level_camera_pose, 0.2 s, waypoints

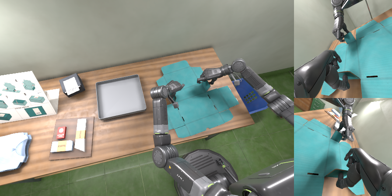R 342 851 508, -23 97 0, -97 -23 -1, 30, tips 16 16 107, 16 77 107, 6 44 75, -9 40 66, -21 39 60. L 165 852 442, 17 97 15, -74 22 -64, 30, tips 16 -16 107, 16 -78 108, 6 -43 75, -10 -40 66, -21 -39 59. Base. Camera 910, -2 90 43, 100 3 0
R586713377477597500403477499030t500500500i500500500m500500500r500500500l500500500 L541713361517597515426522436030t500500500i500500500m500500500r500500500l500500500 B500500500

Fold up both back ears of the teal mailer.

R578713374472596500404472499029t501501499m500500499l500500499 L549713363521596519427528437029t501499499i499500500l501500501 B500499500
